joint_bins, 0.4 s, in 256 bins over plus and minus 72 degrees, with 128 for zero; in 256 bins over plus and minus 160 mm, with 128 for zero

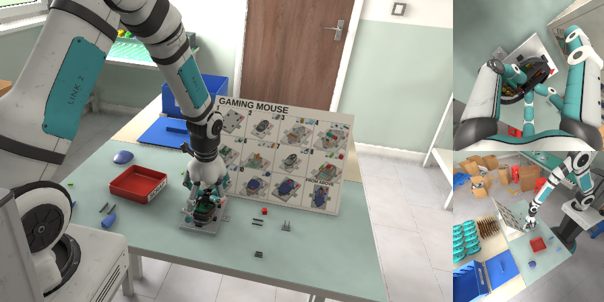R joints 20 29 119 4 23 67, 526 -159 53, 16 -3 -99, -1 -100 3, 21, tips 0 -18 132, 89 -29 145, 10 15 132, -10 15 132, -89 -29 145. Torso joints 686. Base. Camera -242 -345 659, 85 16 -50, 22 -97 7

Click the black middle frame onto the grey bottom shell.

128 129 128 128 127 128 9 128 128 128 128 128 128 128 128 128 128 128 128 128 128 128 128 128 128 128
